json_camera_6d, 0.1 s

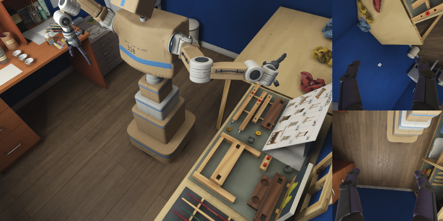R -479 -295 1246, 7 61 79, 83 41 -39, 126, tips 0 -74 146, 0 74 147. L 510 -231 1093, 43 -38 82, -71 43 56, 126, tips 0 75 146, 0 -74 147. Base. Camera 1100, -6 -61 -79
{"right": {"position": [-0.479, -0.295, 1.246], "rotation": [0.557, -0.677, 0.481, 0.828, 0.406, -0.386], "gripper": 0.126, "thumb": [0.000, -0.074, 0.146], "index": [0.000, 0.074, 0.147]}, "left": {"position": [0.510, -0.231, 1.093], "rotation": [0.565, 0.821, 0.083, -0.706, 0.429, 0.564], "gripper": 0.126, "thumb": [0.000, 0.075, 0.146], "index": [0.000, -0.074, 0.147]}, "base": [0.000, 0.000, 0.000]}

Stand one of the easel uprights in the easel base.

{"right": {"position": [-0.479, -0.295, 1.246], "rotation": [0.557, -0.677, 0.481, 0.828, 0.406, -0.387], "gripper": 0.126, "thumb": [0.000, -0.074, 0.146], "index": [0.000, 0.074, 0.147]}, "left": {"position": [0.469, -0.117, 1.153], "rotation": [-0.003, 0.995, 0.104, -0.885, -0.051, 0.462], "gripper": 0.126, "thumb": [0.000, 0.075, 0.146], "index": [0.000, -0.074, 0.147]}, "base": [0.000, 0.000, 0.000]}
